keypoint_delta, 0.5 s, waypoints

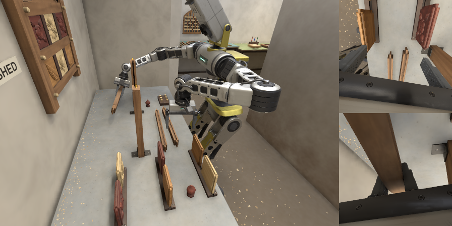R -358 576 1166, -24 84 -48, 95 30 7, 26. L 64 472 656, 0 100 0, -100 0 -3, 110. Base. Camera 695, 1 53 85, 100 -3 0

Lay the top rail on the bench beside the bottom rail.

R552390641544532538498511534 L501500500 B500500500
